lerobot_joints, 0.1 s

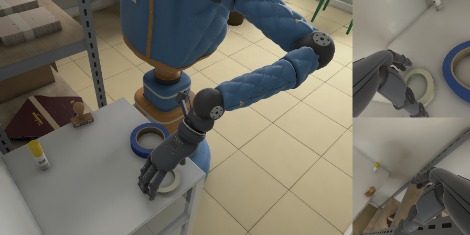R joints 148 5 -96 104 -74 82 -83, 359 68 389, 0 0 -100, 100 0 0, 96, tips 17 -13 122, 29 106 124, 6 107 125, -18 107 121. L joints -27 76 17 112 61 -46 20, 426 485 28, -1 0 -100, -100 5 1, 96, tips 17 14 122, 29 -107 123, 6 -107 124, -18 -108 120. Torso joints 391. Camera 686 777 633, -49 -50 -72, -75 66 5
{"right_j1.pos": 148.4, "right_j2.pos": 4.6, "right_j3.pos": -95.9, "right_j4.pos": 103.7, "right_j5.pos": -74.1, "right_j6.pos": 81.8, "right_j7.pos": -82.9, "right_grip.pos": 100, "right_thumb_x.pos": 16.8, "right_thumb_y.pos": -12.7, "right_thumb_z.pos": 121.9, "right_index_x.pos": 29.1, "right_index_y.pos": 105.9, "right_index_z.pos": 123.5, "right_middle_x.pos": 5.6, "right_middle_y.pos": 107.0, "right_middle_z.pos": 124.6, "right_ring_x.pos": -18.0, "right_ring_y.pos": 106.8, "right_ring_z.pos": 121.1, "left_j1.pos": -27.2, "left_j2.pos": 75.8, "left_j3.pos": 17.0, "left_j4.pos": 111.8, "left_j5.pos": 61.0, "left_j6.pos": -45.6, "left_j7.pos": 20.1, "left_grip.pos": 100, "left_thumb_x.pos": 16.8, "left_thumb_y.pos": 13.6, "left_thumb_z.pos": 121.6, "left_index_x.pos": 29.2, "left_index_y.pos": -106.8, "left_index_z.pos": 123.0, "left_middle_x.pos": 5.6, "left_middle_y.pos": -107.4, "left_middle_z.pos": 124.1, "left_ring_x.pos": -18.1, "left_ring_y.pos": -107.7, "left_ring_z.pos": 120.5, "t1.pos": 391.0}

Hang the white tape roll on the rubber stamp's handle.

{"right_j1.pos": 148.4, "right_j2.pos": 4.6, "right_j3.pos": -96.0, "right_j4.pos": 103.7, "right_j5.pos": -74.1, "right_j6.pos": 81.8, "right_j7.pos": -82.9, "right_grip.pos": 100, "right_thumb_x.pos": 16.8, "right_thumb_y.pos": -12.7, "right_thumb_z.pos": 121.9, "right_index_x.pos": 29.1, "right_index_y.pos": 105.9, "right_index_z.pos": 123.5, "right_middle_x.pos": 5.6, "right_middle_y.pos": 107.0, "right_middle_z.pos": 124.6, "right_ring_x.pos": -18.0, "right_ring_y.pos": 106.8, "right_ring_z.pos": 121.1, "left_j1.pos": -25.3, "left_j2.pos": 76.5, "left_j3.pos": 12.8, "left_j4.pos": 110.6, "left_j5.pos": 60.2, "left_j6.pos": -43.4, "left_j7.pos": 20.9, "left_grip.pos": 100, "left_thumb_x.pos": 16.8, "left_thumb_y.pos": 9.8, "left_thumb_z.pos": 123.5, "left_index_x.pos": 29.2, "left_index_y.pos": -103.9, "left_index_z.pos": 124.9, "left_middle_x.pos": 5.6, "left_middle_y.pos": -103.7, "left_middle_z.pos": 125.0, "left_ring_x.pos": -18.1, "left_ring_y.pos": -104.1, "left_ring_z.pos": 121.3, "t1.pos": 391.0}
